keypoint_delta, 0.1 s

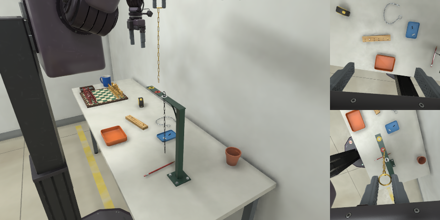R -21 -1 851, -1 100 4, 97 0 26, 23. L -148 184 1156, 0 100 0, 56 0 -83, 110. Base. Camera 695, 0 45 89, 100 1 0

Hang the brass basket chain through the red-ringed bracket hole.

R490499504523501508479501496 L500500500
